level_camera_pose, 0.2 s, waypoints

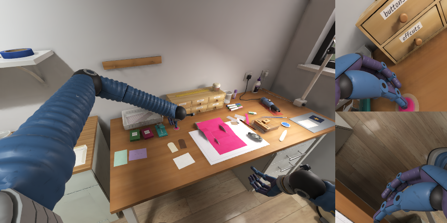R 414 641 382, -29 42 86, 14 91 -39, 29, tips 15 19 144, 23 63 142, 6 63 142, -10 64 137. L 43 659 780, 5 99 15, 39 12 -91, 20, tips 15 -24 145, 23 -59 142, 6 -59 142, -10 -60 138. Camera 677, -1 57 82, 100 2 0
R603660345471542586514591461029t500500500i500500500m500500500r500500500 L511665445505599515539512409020t500500500i500500500m500500500r500500500

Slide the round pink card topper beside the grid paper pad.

Ri500501499 L516665440506599515530512405021t500501500
